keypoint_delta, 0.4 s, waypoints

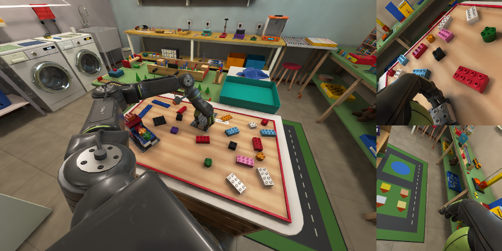R 567 231 -169, 0 100 0, 70 0 71, 96, tips 15 -12 123, 21 106 124, 4 106 125, -13 107 122, -28 104 102. L 73 446 452, 0 100 1, -89 -1 46, 30, tips 14 -22 124, 23 -67 126, 6 -67 125, -10 -43 56, -22 -42 51. Base. Head 44 45. Camera 486, 0 71 71, 100 0 0

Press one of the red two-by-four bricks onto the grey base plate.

R500500500500500500500500500 L535460484480499509520499489t501509500i500486500m500487500r500503507l500502504 B500500500
